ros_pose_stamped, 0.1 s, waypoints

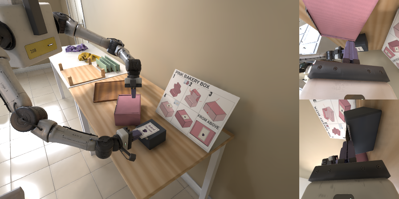R 677 -194 864, 61 78 -14, -9 -11 -99, 0. L 588 25 938, 11 -41 -91, 96 27 0, 0. Base. Camera 876 -778 1449, -20 82 -53, 97 24 0
right_pose: {position: {x: 0.6767, y: -0.1944, z: 0.8637}, orientation: {x: -0.714, y: 0.245, z: -0.212, w: 0.620}}
right_gripper: {position: 0.0004}
left_pose: {position: {x: 0.5882, y: 0.0249, z: 0.9380}, orientation: {x: 0.588, y: 0.779, z: -0.132, w: 0.173}}
left_gripper: {position: 0.0000}
base: {forward: 0.0000, left: 0.0000, turn_left: 0.000}

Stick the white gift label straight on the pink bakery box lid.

right_pose: {position: {x: 0.6776, y: -0.1944, z: 0.8771}, orientation: {x: -0.717, y: 0.242, z: -0.209, w: 0.619}}
right_gripper: {position: 0.0001}
left_pose: {position: {x: 0.5877, y: 0.0249, z: 0.9383}, orientation: {x: 0.588, y: 0.779, z: -0.132, w: 0.173}}
left_gripper: {position: 0.0003}
base: {forward: -0.0003, left: 0.0003, turn_left: 0.000}
